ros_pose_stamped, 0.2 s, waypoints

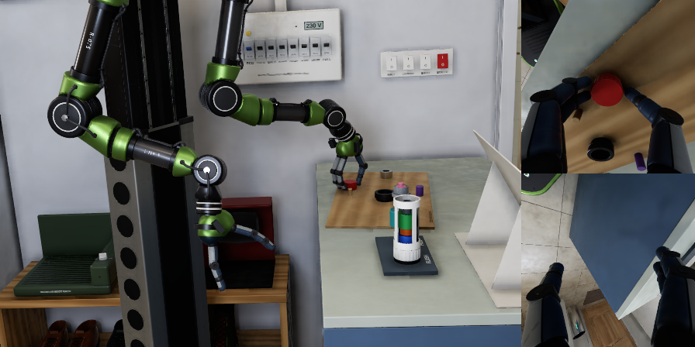R 295 -145 878, 47 28 -83, 42 76 50, 126, tips 0 -75 146, 12 74 147, -12 74 147. L 242 480 908, 0 0 -100, 37 93 0, 47, tips 0 33 146, 12 -32 147, -12 -32 147. Base. Camera 1230 -1355 1500, -57 78 -26, 82 57 -5
right_pose: {position: {x: 0.2955, y: -0.1452, z: 0.8782}, orientation: {x: 0.275, y: 0.917, z: 0.213, w: 0.195}}
right_gripper: {position: 0.1261}
right_thumb: {thumb_x: 0.0000, thumb_y: -0.0749, thumb_z: 0.1456}
right_index: {index_x: 0.0115, index_y: 0.0737, index_z: 0.1467}
right_middle: {middle_x: -0.0115, middle_y: 0.0737, middle_z: 0.1467}
left_pose: {position: {x: 0.2416, y: 0.4800, z: 0.9082}, orientation: {x: -0.186, y: -0.983, z: 0.002, w: 0.000}}
left_gripper: {position: 0.0470}
left_thumb: {thumb_x: 0.0000, thumb_y: 0.0325, thumb_z: 0.1457}
left_index: {index_x: 0.0115, index_y: -0.0316, index_z: 0.1467}
left_middle: {middle_x: -0.0115, middle_y: -0.0316, middle_z: 0.1465}
base: {forward: 0.0000, left: 0.0000, turn_left: 0.000}

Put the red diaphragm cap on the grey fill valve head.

right_pose: {position: {x: 0.2955, y: -0.1452, z: 0.8782}, orientation: {x: 0.277, y: 0.916, z: 0.215, w: 0.193}}
right_thumb: {thumb_x: 0.0000, thumb_y: -0.0748, thumb_z: 0.1456}
right_index: {index_x: 0.0115, index_y: 0.0736, index_z: 0.1468}
right_middle: {middle_x: -0.0115, middle_y: 0.0736, middle_z: 0.1467}
left_pose: {position: {x: 0.2423, y: 0.4799, z: 0.9083}, orientation: {x: -0.186, y: -0.983, z: -0.002, w: 0.000}}
left_gripper: {position: 0.0345}
left_thumb: {thumb_x: 0.0000, thumb_y: 0.0265, thumb_z: 0.1457}
left_index: {index_x: 0.0115, index_y: -0.0256, index_z: 0.1467}
left_middle: {middle_x: -0.0115, middle_y: -0.0242, middle_z: 0.1461}
